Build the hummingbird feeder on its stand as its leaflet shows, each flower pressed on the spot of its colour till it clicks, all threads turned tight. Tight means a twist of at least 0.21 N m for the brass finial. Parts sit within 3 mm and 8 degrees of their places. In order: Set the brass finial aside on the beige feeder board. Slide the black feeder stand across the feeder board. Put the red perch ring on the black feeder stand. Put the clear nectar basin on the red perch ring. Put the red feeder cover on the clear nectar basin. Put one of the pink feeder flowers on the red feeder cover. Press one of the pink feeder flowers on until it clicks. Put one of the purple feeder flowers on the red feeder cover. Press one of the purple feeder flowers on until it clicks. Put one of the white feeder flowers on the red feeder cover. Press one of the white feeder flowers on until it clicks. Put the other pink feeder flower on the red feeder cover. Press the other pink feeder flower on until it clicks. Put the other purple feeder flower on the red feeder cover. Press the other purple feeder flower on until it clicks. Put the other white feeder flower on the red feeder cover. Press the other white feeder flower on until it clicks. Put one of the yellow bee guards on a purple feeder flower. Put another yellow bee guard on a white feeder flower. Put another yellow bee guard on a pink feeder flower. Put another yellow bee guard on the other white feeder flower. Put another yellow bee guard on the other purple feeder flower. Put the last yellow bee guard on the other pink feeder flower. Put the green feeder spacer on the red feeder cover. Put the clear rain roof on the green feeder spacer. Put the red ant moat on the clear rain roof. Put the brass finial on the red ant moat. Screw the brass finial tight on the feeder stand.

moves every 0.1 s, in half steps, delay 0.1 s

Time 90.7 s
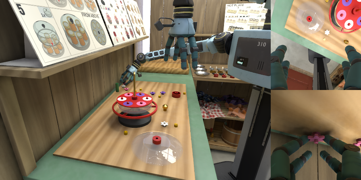C521 R477596546439574473540500408028t519479631i519523632m481516631r481484631e584538545 L536526389500600500475500597112t519566631i519434631m481434631r481566631e602486351

R501494499i500488496r500507497
R501490499t500510498i500488496m500493498r500507498
R503482497m500496499
R504476499r500502500
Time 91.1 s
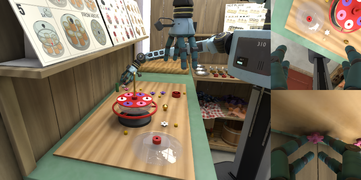C521 R477596546439574473540500408027t519478630i519521631m481511627r481490627e584538544 L536526389500600500475500597112t519566631i519434631m481434631r481566631e602486351

R504470499i500487496
R503464497
R503468497
hold
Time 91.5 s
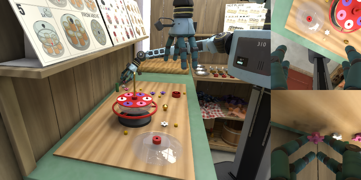C521 R477592546439574473540500408026t519479631i519521631m481509627r481492627e585536546 L536526389500600500475500597112t519566631i519434631m481434631r481566631e602486351

R503488497
hold
hold
hold
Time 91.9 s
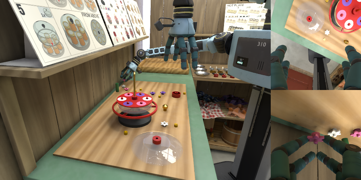C521 R477589546439574473540500408026t519479631i519521631m481509627r481492627e585535546 L536526389500600500475500597112t519566631i519434631m481434631r481566631e602486351

R506480486500496500500
R510462469500492500500
R516448437500486500500
R522446408500484500500
R526452385500482500500
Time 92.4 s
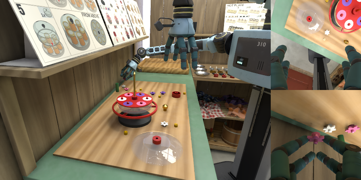C521 R478585542440574471543500410026t519479631i519521631m481509627r481492627e587533548 L536526389500600500475500597112t519566631i519434631m481434631r481566631e602486351

R528460373500484500500
R530464368500484500500
R531466367499484501500
R532464369499482501500
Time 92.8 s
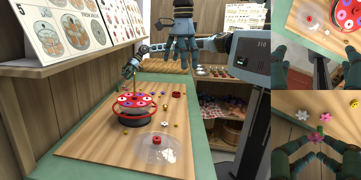C521 R481578525442574467550501414026t519479631i519521631m481509627r481492627e589530550 L536526389500600500475500597112t519566631i519434631m481434631r481566631e602486351

R532462369499482501500
R532458369500480500500
R530454368500478500500
R527454371500478500500
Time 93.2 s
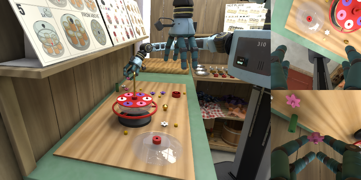C521 R486572500445574461559501420026t519479631i519521631m481509627r481492627e588530550 L536526389500600500475500597112t519566631i519434631m481434631r481566631e602486351

R522456369499476501500
R517462369499476501500
R511468366500476500500
R507476364500476500500
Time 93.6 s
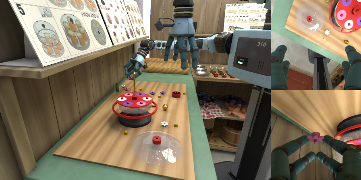C521 R490565479451574454569501428026t519479631i519521631m481509627r481492627e582531545 L536526389500600500475500597112t519566631i519434631m481434631r481566631e602486351

R503484363500476500500e434506427
R500492363500476500500
R498500367500476500500
R498508378499478501500
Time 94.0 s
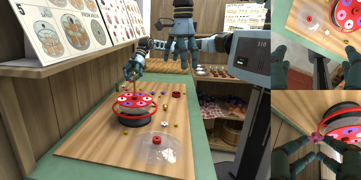C521 R490562456458574448579501438026t519479631i519521631m481509627r481492627e572533533 L536526389500600500475500597112t519566631i519434631m481434631r481566631e602486351

R496514396499482501500
R496520423499486501500
R497522449500490503500
R500516473
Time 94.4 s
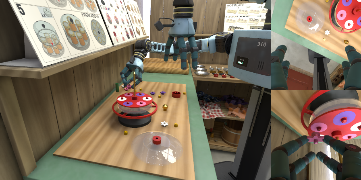C521 R489564438465574443585501448026t519479631i519521631m481509627r481492627e564535521 L536526389500600500475500597112t519566631i519434631m481434631r481566631e602486351

hold
R502502496500500500500
hold
hold
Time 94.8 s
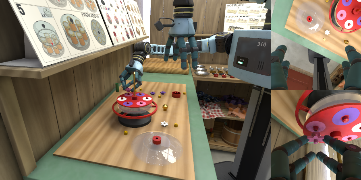C521 R489566434465574442587501450026t519479631i519521631m481509627r481492627e563535518 L536526389500600500475500597112t519566631i519434631m481434631r481566631e602486351

R503498500
hold
hold
R503506500
R503514500500498500500
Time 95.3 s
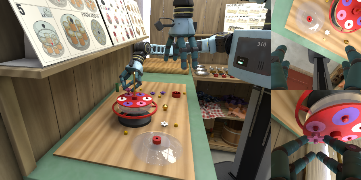C521 R489566434466574442586501450026t519479631i519521631m481509627r481492627e563535518 L536526389500600500475500597112t519566631i519434631m481434631r481566631e602486351

R503518500
R503518500
hold
Rt500506498i500490497
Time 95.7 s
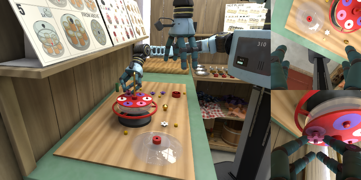C521 R489570434466574442587501451026t519479631i519521631m481509627r481492627e564537518 L536526389500600500475500597112t519566631i519434631m481434631r481566631e602486351

Rt500502499i500497499
Rt500499500i500501500m500501500r500499500
Rt500497500i500503500m500503500r500497500
Rt500495500i500505500m500506500r500494500
Rt500494500i500506500m500513503r500487502
Rt500498500i500503500m500513503r500486503
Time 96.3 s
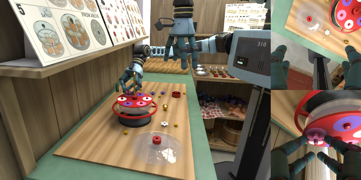C521 R489570434466574442587501451033t519475631i519525631m481511627r481489627e564537518 L536526389500600500475500597112t519566631i519434631m481434631r481566631e602486351

Rm500511503r500488503
Rm500507502
R503486500m500505501r500496501
R503474500m500503501
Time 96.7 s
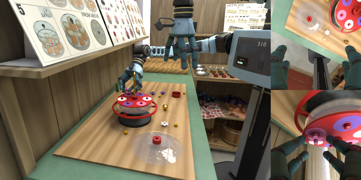C521 R489570434466574442587501451038t519473631i519528631m481524630r481475631e564537518 L536526389500600500475500597112t519566631i519434631m481434631r481566631e602486351

R503474500
R503482500
Rr500499500
hold
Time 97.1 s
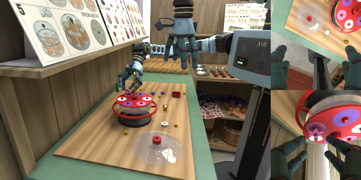C521 R489567434466574442587501451038t519473631i519528631m481527631r481474631e563536518 L536526389500600500475500597112t519566631i519434631m481434631r481566631e602486351

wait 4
R503500500
hold
hold
hold
Rt500505500i500494500m500494500r500506500
Rt500511500i500488500m500488500r500512500
